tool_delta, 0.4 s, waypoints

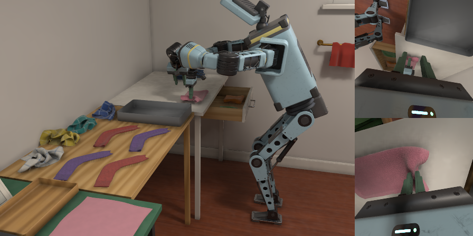R 74 670 2126, -1 100 0, -27 0 -96, 8. L 8 509 1873, 12 91 41, -96 1 27, 36. Base. Camera 1489, -1 36 93, 100 2 0

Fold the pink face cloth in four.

R500488472500500499496 L500500500499501500500 B500500500
